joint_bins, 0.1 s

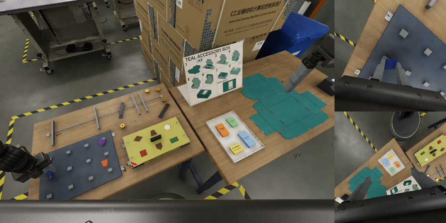R joints -14 141 27 128 -58 39 158, 383 -362 485, 0 0 -100, 0 100 0, 110. L joints 67 80 -116 106 -43 -16 -25, 286 540 38, 0 0 -100, 71 -70 0, 29. Torso joints 865. Base. Head 0 54. Camera 122 1 742, 58 0 -81, 0 -100 0

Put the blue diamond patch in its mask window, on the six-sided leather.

127 128 128 129 128 127 129 255 131 117 127 132 121 124 130 57 130 128 128 128 128 128
